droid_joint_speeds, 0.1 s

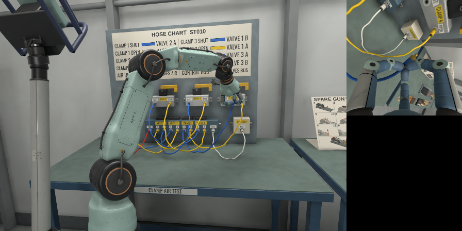R joints 48 13 75 28 49 15, 494 -418 281, 58 -28 -77, 16 -88 44, 7, tips 0 -10 133, 13 7 130, -8 6 133. Torso joints 151. Base. Camera -699 -310 463, 97 16 -19, 15 -99 -4

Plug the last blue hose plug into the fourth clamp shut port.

[-0.23, 0.21, -0.27, 0.18, 0.05, -0.38, 1.00, 0.000, 0.000, 0.000, 0.000, 0.000, 0.000, 0.000, 0.000, 0.000, 0.000, 0.000, 0.000, 0.00]
